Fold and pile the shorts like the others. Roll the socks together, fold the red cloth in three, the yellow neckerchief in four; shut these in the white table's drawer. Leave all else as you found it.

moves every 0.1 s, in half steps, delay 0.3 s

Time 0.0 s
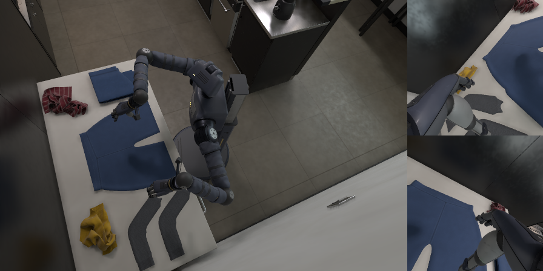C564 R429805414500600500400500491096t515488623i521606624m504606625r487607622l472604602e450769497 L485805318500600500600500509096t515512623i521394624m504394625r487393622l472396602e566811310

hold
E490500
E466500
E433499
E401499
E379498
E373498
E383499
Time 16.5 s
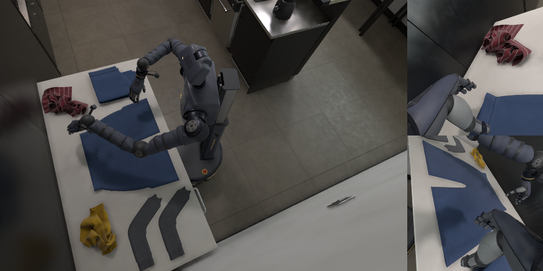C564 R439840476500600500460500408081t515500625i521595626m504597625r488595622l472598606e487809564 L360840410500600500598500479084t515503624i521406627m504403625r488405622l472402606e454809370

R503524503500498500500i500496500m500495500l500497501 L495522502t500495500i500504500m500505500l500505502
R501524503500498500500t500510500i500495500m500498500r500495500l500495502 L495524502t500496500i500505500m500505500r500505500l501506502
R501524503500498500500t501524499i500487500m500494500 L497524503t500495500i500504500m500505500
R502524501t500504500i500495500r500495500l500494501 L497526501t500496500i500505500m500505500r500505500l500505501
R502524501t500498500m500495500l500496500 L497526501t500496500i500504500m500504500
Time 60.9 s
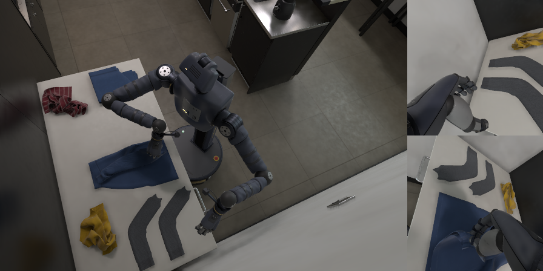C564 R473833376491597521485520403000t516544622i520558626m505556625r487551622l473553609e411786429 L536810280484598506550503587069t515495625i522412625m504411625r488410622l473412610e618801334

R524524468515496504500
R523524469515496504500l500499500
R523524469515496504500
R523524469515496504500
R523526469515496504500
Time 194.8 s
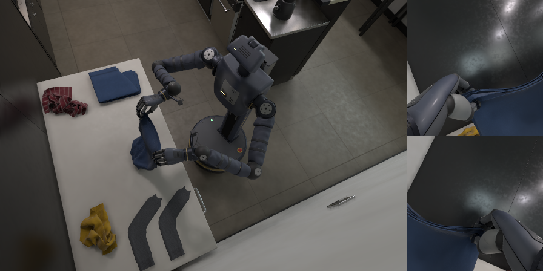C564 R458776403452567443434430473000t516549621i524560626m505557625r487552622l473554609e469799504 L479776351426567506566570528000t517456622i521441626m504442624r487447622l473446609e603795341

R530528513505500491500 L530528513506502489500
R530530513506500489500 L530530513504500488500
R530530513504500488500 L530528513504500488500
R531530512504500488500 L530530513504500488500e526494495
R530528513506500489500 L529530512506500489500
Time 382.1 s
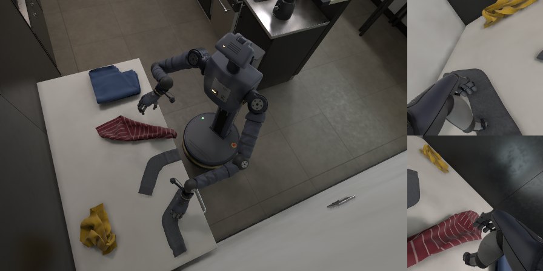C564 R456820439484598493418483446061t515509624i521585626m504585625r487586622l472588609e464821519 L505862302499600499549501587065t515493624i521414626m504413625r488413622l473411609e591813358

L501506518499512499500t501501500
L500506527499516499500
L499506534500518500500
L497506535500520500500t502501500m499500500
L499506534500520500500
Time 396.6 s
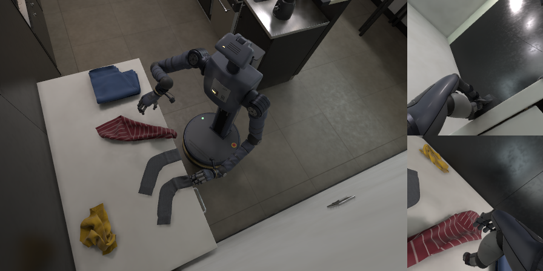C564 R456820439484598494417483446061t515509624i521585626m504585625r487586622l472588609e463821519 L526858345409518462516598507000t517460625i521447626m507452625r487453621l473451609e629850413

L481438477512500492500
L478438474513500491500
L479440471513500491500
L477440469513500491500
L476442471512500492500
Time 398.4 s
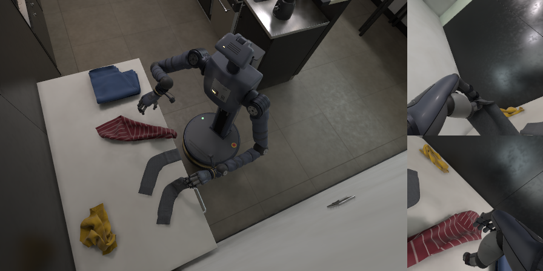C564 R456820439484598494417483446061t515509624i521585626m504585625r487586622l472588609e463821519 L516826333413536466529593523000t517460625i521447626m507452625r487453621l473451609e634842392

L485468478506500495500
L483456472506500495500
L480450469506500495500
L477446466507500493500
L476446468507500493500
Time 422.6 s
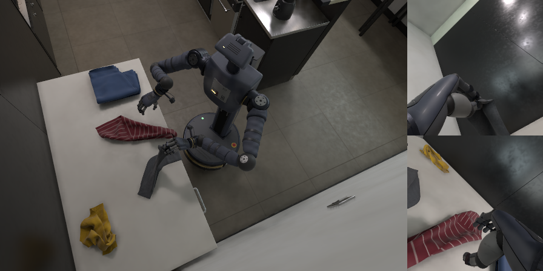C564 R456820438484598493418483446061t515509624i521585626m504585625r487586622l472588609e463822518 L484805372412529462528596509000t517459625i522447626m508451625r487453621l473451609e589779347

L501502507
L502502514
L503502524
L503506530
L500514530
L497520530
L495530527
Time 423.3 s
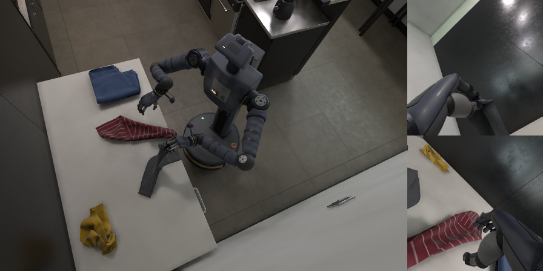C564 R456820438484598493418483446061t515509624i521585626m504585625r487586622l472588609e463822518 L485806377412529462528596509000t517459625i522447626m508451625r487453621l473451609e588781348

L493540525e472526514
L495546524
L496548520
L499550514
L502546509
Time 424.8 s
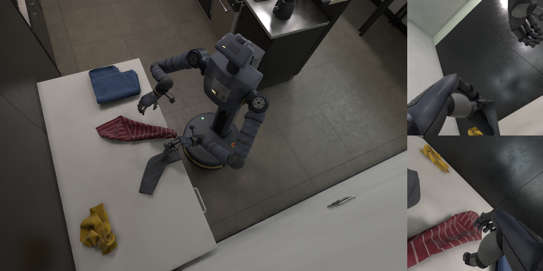C564 R456820438484598494418483446061t515509624i521585626m504585625r487586622l472588609e463821519 L490836388412527462525596509000t517459625i522447626m508451625r487453621l473451609e583804357

L528538507e525538515
L527536505500500503500e530538516
L528536504498500504500
L530536503500500506500
L530536503498500504500e523528517
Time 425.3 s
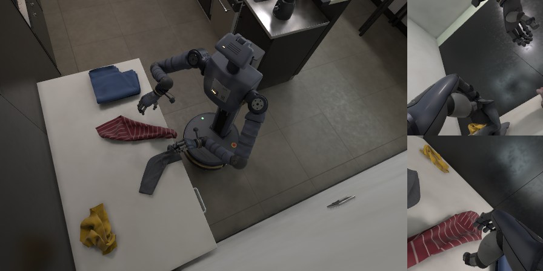C564 R456820438484598493418483446061t515509624i521585626m504585625r487586622l472588609e463821519 L498848390410524462522597509000t517459625i522447626m508451625r487453621l473451609e592817361

L530536503497500506500e530530518
L527532500e525524515
L524526500498500504500
L517518498
L511512501
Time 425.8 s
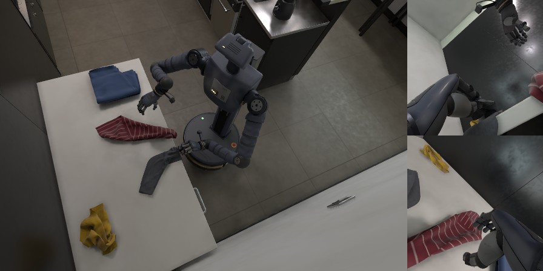C564 R456820438484598493418483446061t515509624i521585626m504585625r487586622l472588609e463821519 L505856391410519462518598507000t517459625i522447626m508451625r487453621l473451609e597823364

L507506499
hold
hold
hold
hold
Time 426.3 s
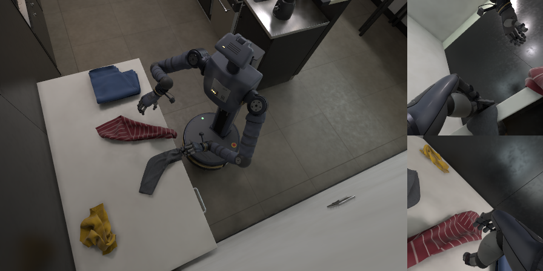C564 R456820438484598493418483446061t515509624i521585626m504585625r487586622l472588609e463821519 L509860391409518462516598507000t517459625i522447626m508451625r487453621l473451609e599825366

hold
L501502501t504456473i497525488
L504506502t502467483i497519491m497508495r500498500l499497500
L504508502t499490495i499503497m497496499r500492500l498489501
L504508502t498500499i499499499m498496500l499494500
L506506500t498511500i499489500m499486501r500486501l500487500
L506506500t498507500i499497499m499492501r500495501l501497499
L504506499t499513500i499490499m499487500r500490500l502493500e508508506
L503506500499500501500t500504500i499498500m500497500r500497500l500497500
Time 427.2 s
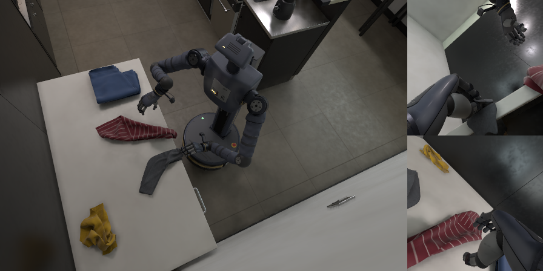C564 R456820438484598493418483446061t515509624i521585626m504585625r487586622l472588609e463821519 L510861391409518462516598507000t516459624i522445626m505447625r487446621l472444610e600826367

L506506500t500507500i500493500m500493500r500492500l500491500
L507506502m500497500
L507506502500500503500t500506500i500493500m500494500r500493500l500492500
L506506500i500497500m500497500r500497500l500497500
L504506502498500504500t501506500i500495500m500495500r500495500l500495500
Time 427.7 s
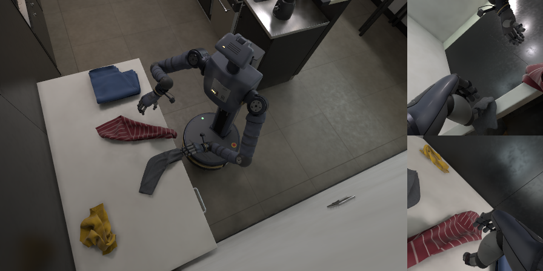C564 R456820438484598493418483446061t515509624i521585626m504585625r487586622l472588609e463821519 L511863391409517462516599506022t515472624i521435625m504434625r487434622l473433609e601828368

L506506500e508510509
L506506500500500503500t500506500i500494500m500495500r500494500l500494500
L504508499498500504500t500504500i500496500r500496500
L501506499t500505500i500495500m500495500r500495500l500495500
L501506499499500501500
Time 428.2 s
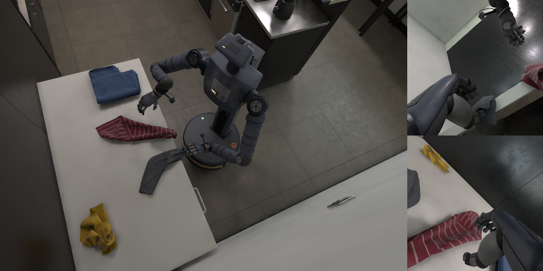C564 R456820438484598493418483446061t515509624i521585626m504585625r487586622l472588609e463821519 L512865391409514461513599505037t515479624i521428625m504427625r487427622l473425609e602830370

L500506500499500501500t500505500i500495500m500495500r500495500l500495500
L500508500498500504500l500497500
L500508500t500505500i500495500m500495500r500495500l500496500
L499508499500500503500e504510510
L497508497498500504500t500506500i500495500m500495500r500495500l500495500
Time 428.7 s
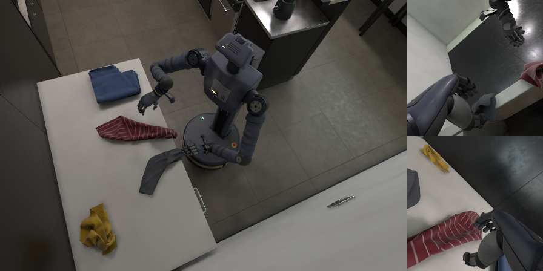C564 R456820438484598493418483446061t515509624i521585626m504585625r487586622l472588609e463821519 L513866391408511461511599504048t515485624i521421625m504421625r487421622l473418609e602831371

L497508497t500503500i500497500m500497500r500497500l500497500
L497506497499500501500t500506500i500495500m500495500r500495500l500498500
L497508497499500501500t500504500i500496500l500497499
hold
hold
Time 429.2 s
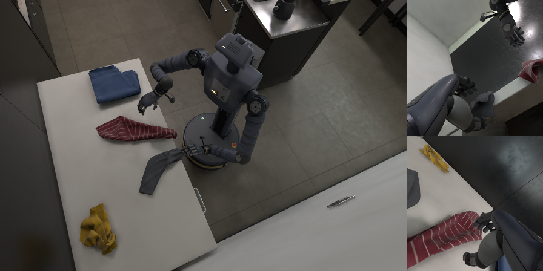C564 R456820438484598494418483446061t515509624i521585626m504585625r487586622l472588609e463821519 L512868391408508461507600503062t515492624i521415625m504415625r487414622l473411609e601833374

hold
L490500495500500503500
L482500492498500504500
L479500492498500504500
L479500492498500504500
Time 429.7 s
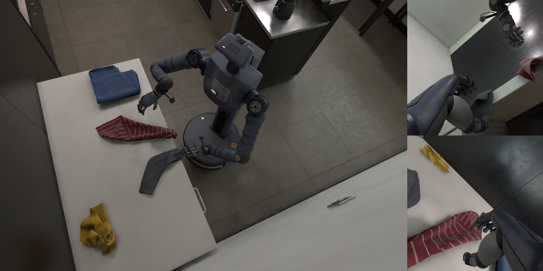C564 R456820438484598493418483446061t515509624i521585626m504585625r487586622l472588609e463821519 L512869390408507461507600502069t515496624i521411625m504411625r487411622l473410609e600834375

L482498492
L485496492t500499500i500501500r500502500l500502500
L486494494t501492500i500504500m500502500
L487492495t500496500m500503500r500502500l499502500
L493492498t500491500i500505500r500504500l499500499
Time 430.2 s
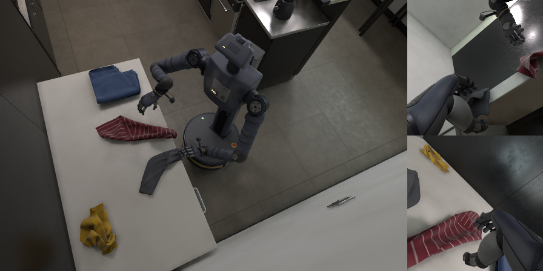C564 R456820438484598493418483446061t515509624i521585626m504585625r487586622l472588609e463821519 L507869388408503462503600501069t515496624i521411625m504411625r487411622l473410609e597835376

L499494501t501480498i500511500m500507500r500507500l499503499
L506496503t500499500i500501500m500501500r500505500l499499499
L511496503t501490499i500508500m500505500r500507500l499505498
L515494505t499505500i500500501m500504500r500502500l499500499
L517496506t500502500i500503500r500504500l500501500
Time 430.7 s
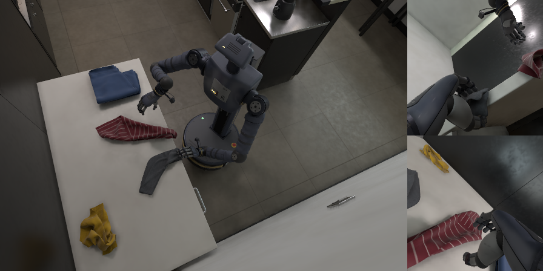C564 R456820438484598493418483446061t515509624i521585626m504585625r487586622l472588609e463821519 L504867387408503461503600501052t515484624i521418625m504415625r487416622l473416611e596834376

L515494508t499500500i500501500m501500500r500504500l500504500
L514496506t500492499i500505499m500501500r500505500l500506500e503496494
L508496503t501490499i500505499
L503494500t500496500i500504500m500505500r500503500l500503500
L500494500502500496500m500505500
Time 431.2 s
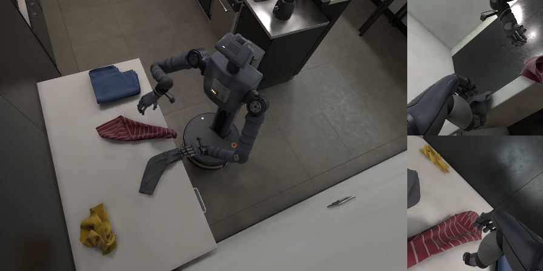C564 R456820438484598493418483446061t515509624i521585626m504585625r487586622l472588609e463821519 L508866389408503461503600501047t515484624i521423626m504420625r487424622l472421609e599833374

L500494500t499499501i500503500m500505500r500504500l500504500
L500494500503500494500i500503500m500505500
L500494500503500494500m500505500
Lt501491498i500505499m500503499r500505500l500504500
L500498500t501500500i500501500m500502500r500500499l500501500
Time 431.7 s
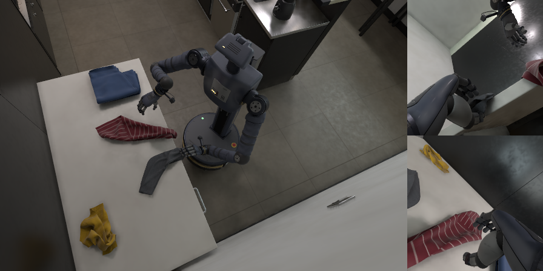C564 R456820438484598493418483446061t515509624i521585626m504585625r487586622l472588609e463821519 L509865389408506461505600502034t515477624i521429625m504426625r487429622l472427609e600832372

Lt500502500i500499500l500499500
Lr500498500l500498500
hold
hold
Lm500501500r500501500l500501500
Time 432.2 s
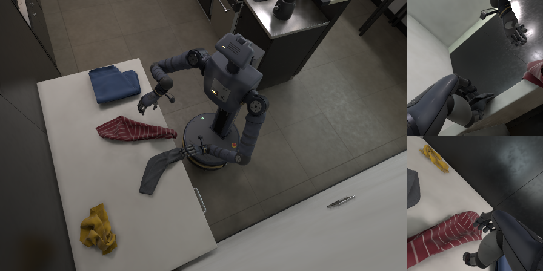C564 R456820438484598493418483446061t515509624i521585626m504585625r487586622l472588609e463821519 L509864389408508462508600503029t515475624i521431625m504431625r487430621l472429609e601831372

L501496501500500497500t500497500i500501500r500505500l500505500
L504492502500500494500t501487497i500506499m500503499r500505500
L503492500502500496500t500498500i500501500m500501500r500504500l500504500
L503494500503500497500t501488497i500506499m500504499r500503500l500503500
L499494499t499503502i500501501m500502501r500501500l500501500
L496494498t500500502i500503501m500504501r500502500l500502500
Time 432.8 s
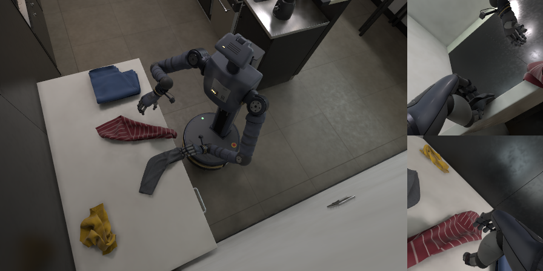C564 R456820438484598493418483446061t515509624i521585626m504585625r487586622l472588609e463821519 L509863389408511462510599504021t515469623i521434625m504433625r487435622l472433609e602830371

L492494497t499502502i500502501m500504501l500502500
L492496497t501493498i500504499m500503499r500505500l500505500
L493500498t500496500i500504500m500504500r500504500l500503500
L497504500t500496500i500505500m500505500r500506500l500505500
Lr500506500l500505500
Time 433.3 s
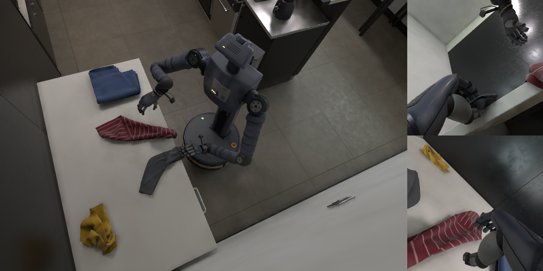C564 R456820438484598493418483446061t515509624i521585626m504585625r487586622l472588609e463821519 L508862389408512462511599505016t515468625i521437626m504438626r487438622l472436609e602830370

Lt500496500i500506500m500506500r500506500l500505500
Lt500496500i500505500m500506500r500506500l500506500
Lt500496500i500506500m500506500r500506500l500506500
Lt500494499i500507499m500506499r500506500l500506500
Lt500492499i500508498m500507499l500505500
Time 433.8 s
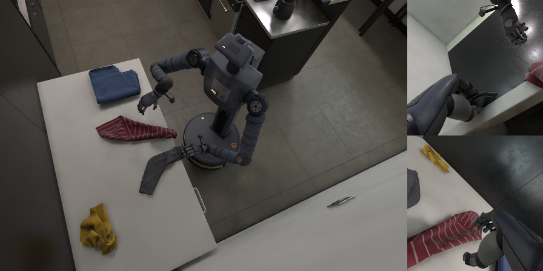C564 R456820438484598493418483446061t515509624i521585626m504585625r487586622l472588609e463821519 L508862389408512462511599505003t515463624i521444626m504445626r487447622l472443609e601830370

Lt501488496i499508497m500504498
Lt503471487i498516493m501508495
Lt505456476i497525488m501512492
Lt506453472i497528486m501514492
Lt506455473
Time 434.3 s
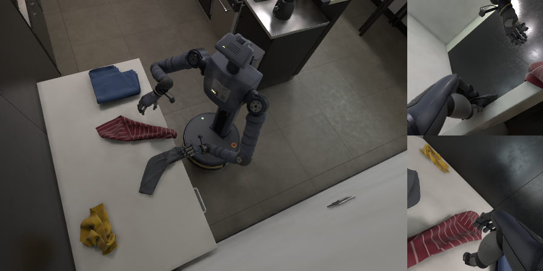C564 R456820438484598493418483446061t515509624i521585626m504585625r487586622l472588609e463821519 L508862389408512462511599505000t515463626i521447626m504449626r487453622l472451610e601830370

hold
hold
Le511506503
Le533518516
Le550528528
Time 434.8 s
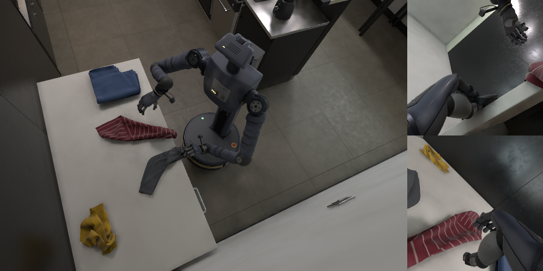C564 R456820438484598493418483446061t515509624i521585626m504585625r487586622l472588609e463821519 L508862389408512462511599505000t517460625i522446627m507449626r487453622l472451610e601830370

Le551530535
Le548530538
L500500500e545530540
Le540528544
Le537526547
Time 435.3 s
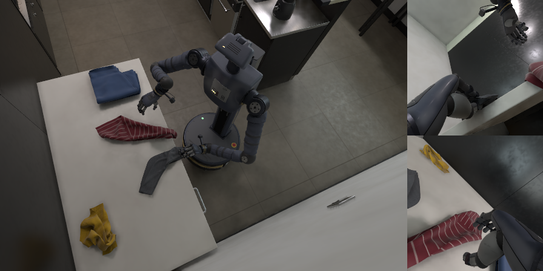C564 R456820438484598493418483446061t515509624i521585626m504585625r487586622l472588609e463821519 L508862389408512462511599505000t517460625i522446627m507449626r487453622l472451610e612836377

Le533526551
Le530526554
Le526524555
Le523522558
Le519520559
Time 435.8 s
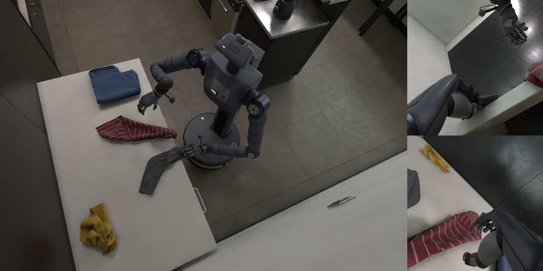C564 R456820438484598493418483446061t515509624i521585626m504585625r487586622l472588609e463821519 L508862389408512462511599505000t517460625i522446627m507449626r487453622l472451610e620842387

Le514518560
Le510518561
Le506516563
Le503514562
Le499512561
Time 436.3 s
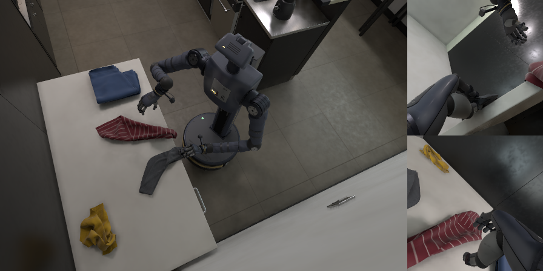C564 R456820438484598493418483446061t515509624i521585626m504585625r487586622l472588609e463821519 L508862389408512462511599505000t517460625i522446627m507449626r487453622l472451610e626848402

Le496510561
Le490506560
Le487504560
L500500500e485504557
Le482504557
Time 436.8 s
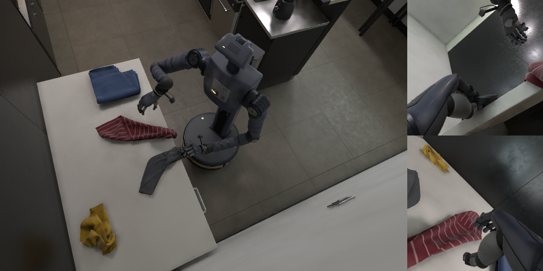C564 R456820438484598493418483446061t515509624i521585626m504585625r487586622l472588609e463821519 L508862389408512462511599505000t517460625i522446627m507449626r487453622l472451610e626852422

Le482500554
L501496501502500496500
L501492501502500490500
L503488500505500485500
L504486502509500481500
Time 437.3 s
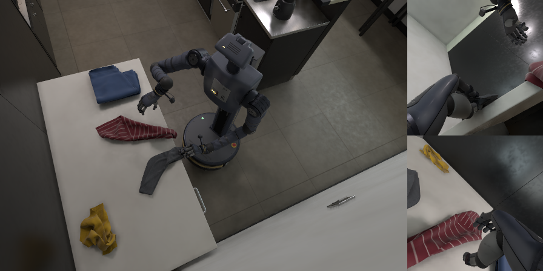C564 R456820438484598493418483446061t515509624i521585626m504585625r487586622l472588609e463821519 L508862389409513462512599505000t517460625i522446627m507449626r487453622l472451610e622852435

L504482502512500475500
L503478500511500471500
L501478501513500469500
L501480501514498468500
L500482500514500468500
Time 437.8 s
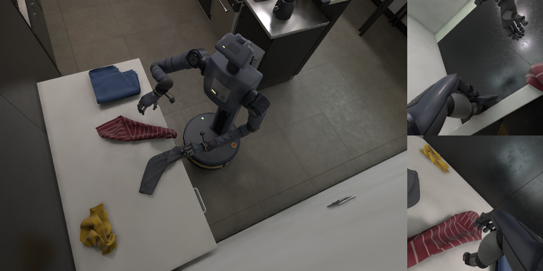C564 R456820438484598493418483446061t515509624i521585626m504585625r487586622l472588609e463821519 L509859389413534464531594513000t517460625i522446627m507449626r487453622l472451610e630850437

L497484500511500468500
L496484498511500468500
L494484497514500468500e489506473
L493486495514500468500e481508461
L493488495513500467500e469510460
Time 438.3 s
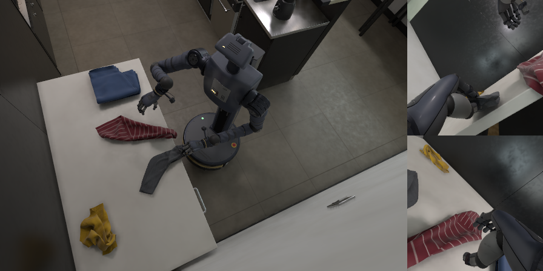C564 R456820438484598493418483446061t515509624i521585626m504585625r487586622l472588609e463821519 L509856389426559468554581522000t517460625i522446627m507449626r487453622l472451610e633850437

L492488497514500465500e460510453
L489488497516500467500e453510448
L487490495514500468500e446506441
L489492494514500468500e444502432
L490494495513500467500e441496424
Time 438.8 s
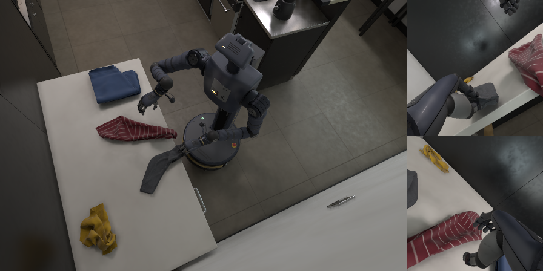C564 R456820438484598493418483446061t515509624i521585626m504585625r487586622l472588609e463821519 L507852388449584479577555532000t517461625i522446627m507449626r487453622l472451610e624852425

L490496495513500467500e438488424
L487496495514500468500e437482425
L487498495514500468500e435478429
L486500494513500467500e435474432
L486500494513500467500e436468436
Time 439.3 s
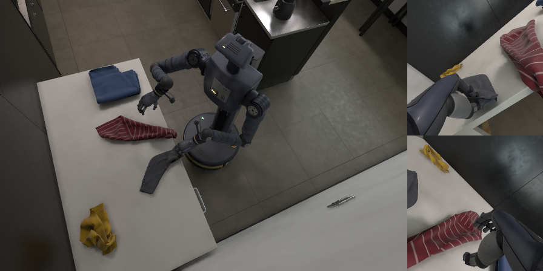C564 R456820438484598493418483446061t515509624i521585626m504585625r487586622l472588609e463821519 L505851388473596489588529537000t517460625i522446627m507449626r487453622l472451610e611852410

L486500494514500468500e438464441
L483502494514500468500e439460448
L483504494514500468500e440458452
L483504494514500468500e441456456
L483504491514500468500e442454461
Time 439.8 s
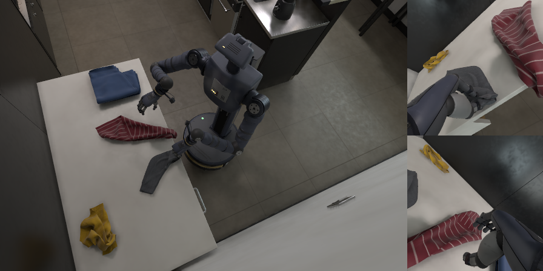C564 R456820438484598493418483446061t515509624i521585626m504585625r487586622l472588609e463821519 L503852386503600501592497539000t517460625i522446627m507449626r487453622l472451610e595844392

L482504492514500468500e445452466
L483506494514500468500e447450472
L483508494513500469500e450450475
L482512492513500469500e450450481
L482514492513500469500e447450486
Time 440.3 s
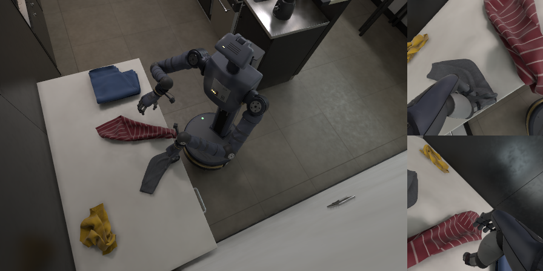C564 R456820438484598493418483446061t515509624i521585626m504585625r487586622l472588609e463821519 L499853385532594514586465536000t517460625i522447627m507449626r487453622l472451610e580832381

L482514492513500469500e445448493
L483516494513500469500e443448500
L486516494511500471500e447450505
L488514492510500475500e453454508
L489510494506500483500e463462510
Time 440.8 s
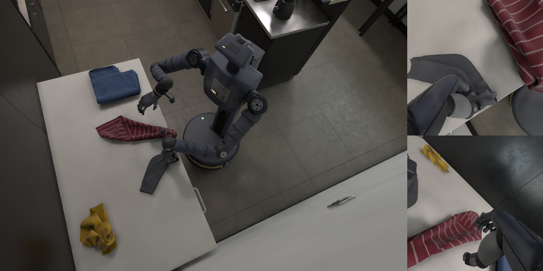C564 R456820438484598494418483446061t515509624i521585626m504585625r487586622l472588609e463821519 L496856384557578524572438530000t517460625i522447627m507449626r487453622l472451610e566819376

L493508495506498489500e473472509
L497506497503498494500
hold
L500500500
hold
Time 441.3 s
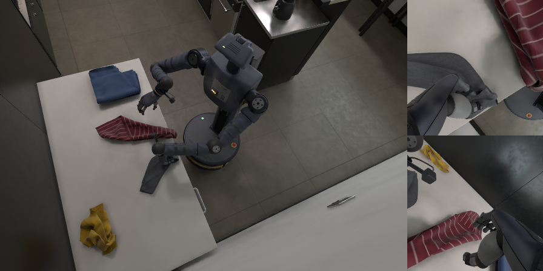C564 R456820438484598493418483446061t515509624i521585626m504585625r487586622l472588609e463821519 L493858382570564530559424525000t517460625i522447627m507449626r487453622l472451610e554808379

hold
L500500500494500511500t503464481i497522490m498511494r500497500l500498500e521506481
L500496500489500524500t500481493i499511496m498505497r500495500l500496500
L503496500487500531500t499502499i499494500m498493499r500488500l500490500e554518459
L503496500487500533500t499500500i499500499m500497500r500495500l500495500
L500496500487500533500t498508499i498491499m500490499r500492500l500489500
